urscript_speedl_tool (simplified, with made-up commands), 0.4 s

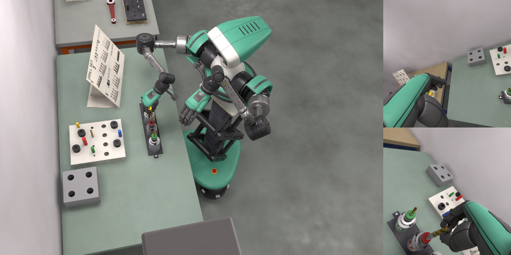R -92 1591 1067, 0 100 1, -83 0 -55, 5, tips 15 36 124, 24 58 126, 6 52 125, -10 42 59, -22 40 53. L 100 1294 870, 0 100 0, 74 0 67, 96, tips 15 12 123, 21 -106 124, 4 -106 125, -13 -107 122, -28 -104 102. Base. Camera 1834, 7 85 52, 100 -8 0

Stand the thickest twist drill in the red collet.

right: speedl(in_tool([0.003, 0.003, 0.018, -0.02, 0.01, 0.00]), a=5)
right: rq_move(255)
right: set_thumb([0.000, 0.000, 0.000])
right: set_index([0.000, 0.000, 0.000])
right: set_middle([0.000, 0.000, 0.000])
right: set_ring([0.000, 0.000, 0.000])
right: set_little([0.000, 0.000, 0.000])
left: speedl(in_tool([0.000, 0.000, 0.000, 0.00, 0.00, 0.00]), a=5)
left: rq_move(0)
left: set_thumb([0.000, 0.000, 0.000])
left: set_index([0.000, 0.000, 0.000])
left: set_middle([0.000, 0.000, 0.000])
left: set_ring([0.000, 0.000, 0.000])
left: set_little([0.000, 0.000, 0.000])
set_base([0.000, 0.000, 0.000])
